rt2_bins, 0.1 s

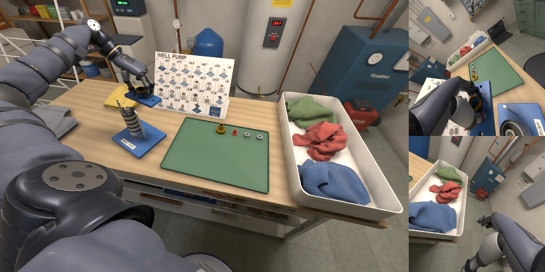R 517 -324 274, 0 0 -100, 100 0 0, 96, tips 15 -12 123, 21 106 124, 4 106 125, -13 107 122, -28 104 102. L 409 559 248, 0 -1 -100, -49 87 -1, 34, tips 16 -22 124, 25 -71 125, 5 -73 125, -10 -42 56, -22 -42 51. Base. Head 36 47. Camera 115 48 585, 55 40 -73, 59 -81 0

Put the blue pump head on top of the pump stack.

0 128 128 128 128 128 128 0 128 128 128 128 128 128 128 128 128 128 128 128 128 128 128 127 139 127 128 128 126 204 128 128 128 128 128 128 128 128 128 128 128 128 128 128 128 128 128 128 128 128
